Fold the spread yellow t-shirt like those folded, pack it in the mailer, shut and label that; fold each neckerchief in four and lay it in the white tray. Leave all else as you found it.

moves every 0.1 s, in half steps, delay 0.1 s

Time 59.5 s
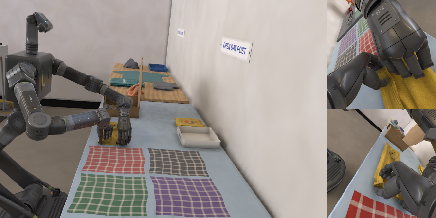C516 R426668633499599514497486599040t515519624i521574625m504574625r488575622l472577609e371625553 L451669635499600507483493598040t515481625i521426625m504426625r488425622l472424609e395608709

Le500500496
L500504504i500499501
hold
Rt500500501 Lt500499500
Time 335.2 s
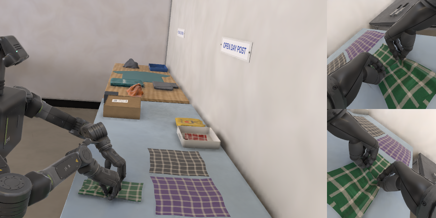C516 R458668505501598521595493529000t515541625i522553627m503557625r487547622l472549609e409619413 L459669526500598480406507534000t518456622i520443625m504444624r487447621l472445609e401646612

R498442500e506464500 L498442504t502480490i500517494m500505498r500501500
R498432500 L498432502
R498428500498498500500 L498426502500498500500t502480490i499517493m501505498r500501500
R500428502500496500500 L498428504500494498500i498517493r500501500l501501500
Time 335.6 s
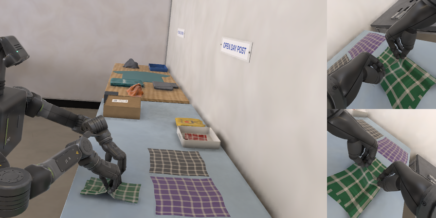C516 R458659505501598520595493529000t515541625i522553627m503556625r487547622l472549609e409613412 L459659527500598480406506534000t517454621i522443625m504448623r487448621l472446609e405641613

R502426504500492498500 L495428508500488498500i499518493r500501500
R503428506500490496500 L493428511500484496500m500505498
R505430506498490496500 L493428513500484496500t501479490r500501500l500501500
R507434511500490496500 L495432516500486496500
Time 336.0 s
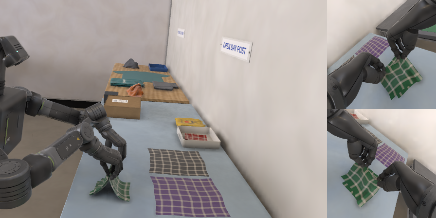C516 R458645505501598520594492533000t515541625i522553627m503556625r487547622l472549609e410607412 L458645528502598480404508527000t518454621i523443626m504448623r487449621l473447609e408634611

R509440513500492494500 L497442518500490494500t500479489m500505498r500501500l500501500
R515446517501496492500e513474515 L502448522501494492500t500479489i496519492r500501500l500501500
R520450522499500492500 L512450529501498492500r500501500l500501500
R526454530501500490500 L523452536501498492500t500478489i495519492m501505498r500501500l500501500
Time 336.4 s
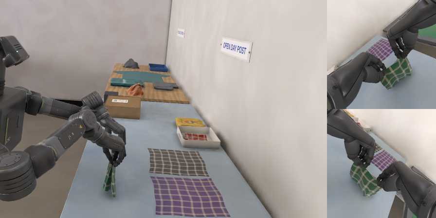C516 R461633508504598521592488538000t515541625i522553627m503556625r487547622l472549609e412603414 L458633531508598481403512520000t519453622i525443626m504449624r487450621l473448609e411628611

R533458539501500490500 L533456541501500490500e496472526
R540460545501500490500 L542462548501500490500
R546462550501500488500 L550464552501500488500
R544470548501500490500 L546470550501500490500t500479488i495521491m500505497l500501500
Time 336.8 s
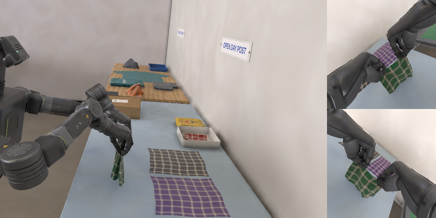C516 R467625515509597521591483539000t515541625i522554627m503556625r487547622l472549609e417599421 L464625538514597481404518520000t519452622i525442626m504449624r487451621l472449609e410623616

R535480539501500492500 L537478539501500492500r500501500
R522486524500502494500 L524486526
L511494513
hold
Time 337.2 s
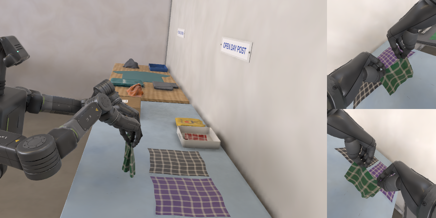C516 R475620523514597522590478539000t515541625i522554627m503556625r487547622l472549609e422597429 L472620546519596481404522520000t518452622i524442626m504450623r487452621l472450609e409621619

R500500498
hold
hold
hold
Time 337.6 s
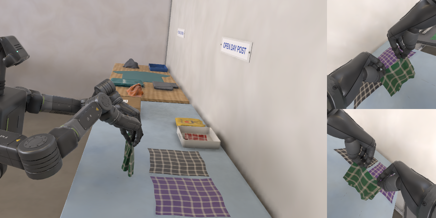C516 R475620524515596522590477538000t515541625i522554627m503556625r487547622l472549609e422597430 L473620546519596481405522520000t518452622i524442626m504450623r487452621l472450609e409621619

hold
hold
hold
hold
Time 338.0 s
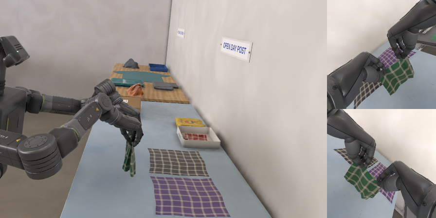C516 R475620524515596522590477538000t515541625i522554627m503556625r487547622l472549609e422597430 L473620546519596481405522520000t518452622i524442626m504450623r487452621l472450609e409621619

hold
hold
hold
hold
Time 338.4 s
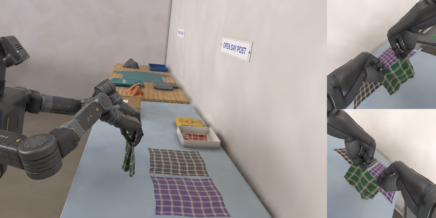C516 R475620524515596522590477538000t515541625i522554627m503556625r487547622l472549609e422597430 L473620546519596481405522520000t518452622i524442626m504450623r487452621l472450609e409621619

hold
hold
hold
hold
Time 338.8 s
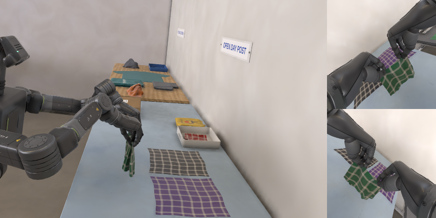C516 R475620524515596522590477538000t515541625i522554627m503556625r487547622l472549609e422597430 L473620546519596481405522520000t518452622i524442626m504450623r487452621l472450609e409621619

hold
B501502500
B503508500
B506516500
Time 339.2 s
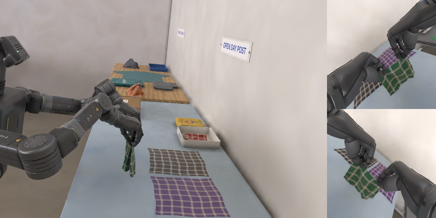C516 R475620524515596522590477538000t515541625i522554627m503556625r487547622l472549609e422597430 L473620546519596481405522520000t518452622i524442626m504450623r487452621l472450609e409621619

R500500504498500500500 B509524500
B512531500
B515538499
B518545499
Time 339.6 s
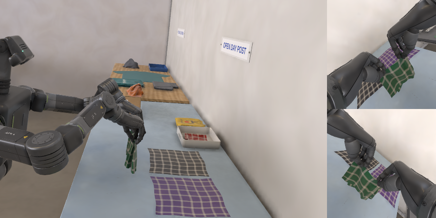C516 R478620532515596522590477538000t515541625i522554627m503556625r487547622l472549609e425597439 L475620555519596482405522520000t518452622i524442626m504450623r487452621l472450609e411621629

B520551499
B521555500
B523559500
B525564499
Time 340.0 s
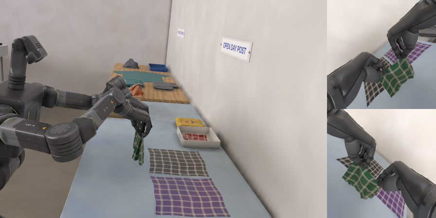C516 R484620553515596521590478538000t515541625i522554627m503556625r487547622l472549609e431597460 L481620576519596481405522520000t518452622i524442626m504450623r487452621l472450609e417621649

B527567499
B527569499
B527570500
B527570499
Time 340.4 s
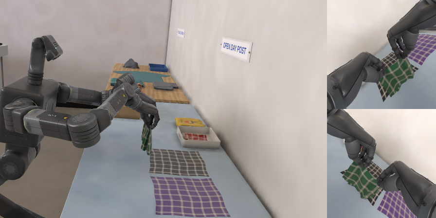C516 R492620581515597521590478538000t515541625i522554627m503556625r487547622l472549609e438597487 L490620603519596481405522520000t518452622i524442626m504450623r487452621l472450609e425621677

B528569499
L498498500 B527569499
B526567499
B525563499
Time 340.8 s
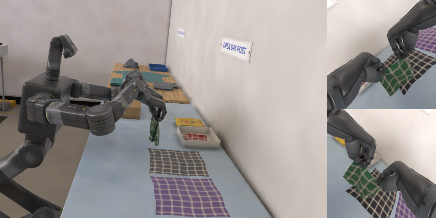C516 R500620610515596521590477538000t515541625i522554627m503556625r487547622l472549609e447597517 L498620633519596481405523520000t518452622i524442626m504450623r487452621l472450609e434621706

B524559500
B521555500
B519550499
B517544499
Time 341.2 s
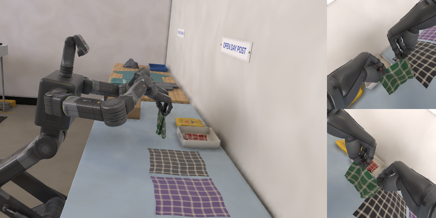C516 R508620636515597521590478538000t515541625i522554627m503556625r487547622l472549609e454597542 L506620659519596481405522520000t518452622i524442626m504450623r487452621l472450609e442621732

B515537500
B512530500
B509523500
B506515499
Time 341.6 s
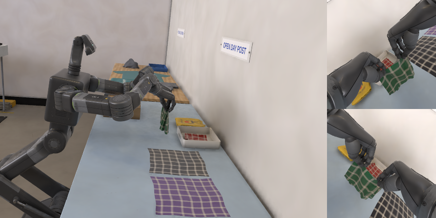C516 R512620652515597521590478537000t515541625i522554627m503556625r487547622l472549609e459597559 L511620675519596481405523520000t518452622i524442626m504450623r487452621l472450609e447621748

B503508500
hold
hold
hold
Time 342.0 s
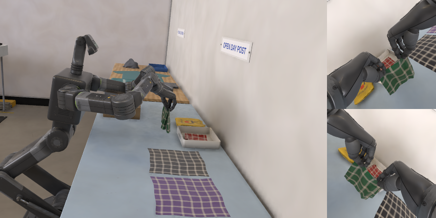C516 R514620656515597521590478537000t515541625i522554627m503556625r487547622l472549609e460597563 L512620679519596481405522520000t518452622i524442626m504450623r487452621l472450609e448621752

hold
hold
hold
hold
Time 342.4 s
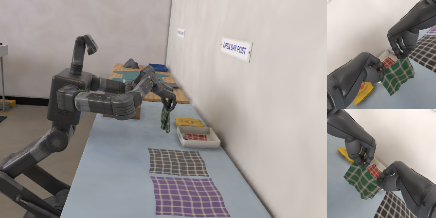C516 R514620656515596521590478537000t515541625i522554627m503556625r487547622l472549609e460597563 L512620679519596481405522521000t518452622i524442626m504450623r487452621l472450609e448621752

hold
R498498500 L498498500
hold
hold
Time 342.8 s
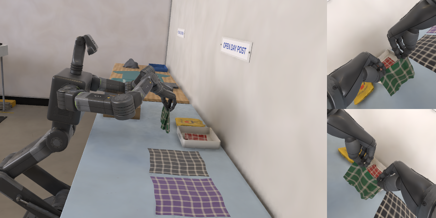C516 R514620656515596521590478537000t515541625i522554627m503556625r487547622l472549609e460597563 L512620679519596481405522521000t518452622i523442626m504450623r487452621l472450609e448621752

R512496501500500498500 L512496503500500498500
R528494502500500494500 L528494504500500494500
R548492503501500492500 L548492505501500492500
R560494504501500490500 L558494506501500490500
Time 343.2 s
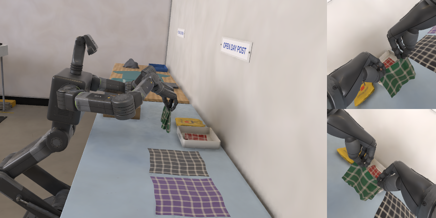C516 R516620656517596521590476537000t515541625i522554627m503556625r487547622l472549609e460597564 L514620679520596481405524521000t518452622i523442626m504450623r487452621l472450609e448621752

R566494505501500488500 L564494509501498488500
R566496505501498488500 L566494509501498486500
R566494505501498488500e512504525 L566494509501500488500
R566496505501500488500e512502527 L566496509501500488500
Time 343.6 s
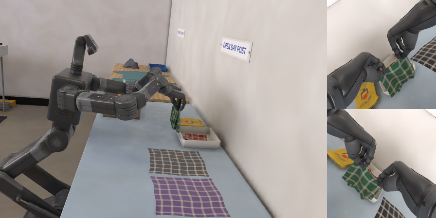C516 R529619658523595522588470538000t515541625i522554627m503556625r487547622l472549609e463599568 L527619680527595482407530520000t518452622i523442626m504450623r487452621l472450609e450621749

R566496503501500486500e514504531 L566498507501500488500
R566498505501500486500e512508531 L566498507503498486500
R566500503501500486500 L566498507503498484500
R566502505501500484500 L566500509501498484500
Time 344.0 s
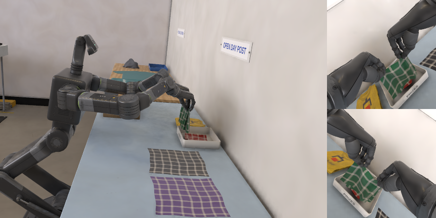C516 R543618659530592523585463538000t515541625i522554627m503556625r487547622l472549609e465599574 L541619682534593483409537521000t518452622i523442626m504450623r487452621l472450609e452619744

R568504503501500482500 L568504509501500484500
R568506503501502482500 L568506509501500482500
R568508503501502484500 L568508507501500482500
R566510505501500484500 L566512507501500482500
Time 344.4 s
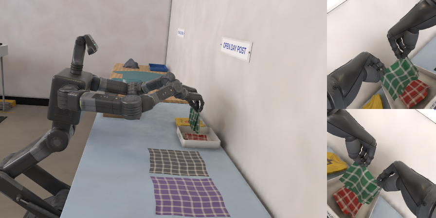C516 R557619661540589524580454538000t515541625i522554627m503556625r487547622l472549609e467602581 L555619683543589484414546521000t518452622i523442626m504450623r487452621l472450609e454619739

R564512503501500484500 L562514506501500484500
R560516502501500482500 L560518506501498484500
R558526502503502482500 L558524508501498482500
R554532502503502482500 L554532508501500482500
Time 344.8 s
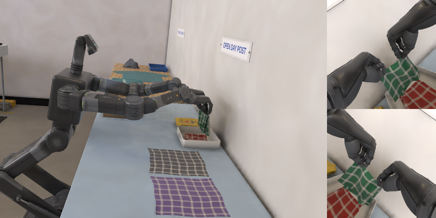C516 R570622662548584525575446537000t515541625i522554627m503557625r487547622l472549609e469605590 L568622685552584485419554521000t518452622i523442626m504450623r487452621l472450609e456619732

R542532503501500486500 L542532505503500486500
R530522500501500490500 L530524504503498490500
R514510499500502494500 L514510503500498494500
L502502502500500496500
